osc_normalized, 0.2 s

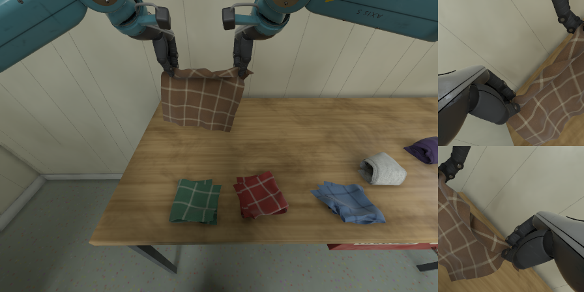R 644 -59 1073, 18 3 -98, 97 18 18, 0, tips 16 45 122, 22 56 125, 4 57 125. L 643 126 1072, 17 -3 -99, -97 17 -17, 0, tips 16 -45 122, 21 -57 126, 4 -55 124. Base. Head 0 45. Camera 211 0 1227, 71 0 -71, 0 -100 0

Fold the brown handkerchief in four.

[0.000, 0.000, 0.000, 0.000, 0.000, 0.000, 1.00, 0.000, 0.000, 0.000, 0.000, 0.000, 0.000, 0.000, 0.000, 0.000, 0.000, 0.000, 0.000, 0.000, 0.000, 0.000, 1.00, 0.000, 0.000, 0.000, 0.000, 0.000, 0.000, 0.000, 0.000, 0.000, -0.007, 0.352, 0.000, 0.000, 0.000]
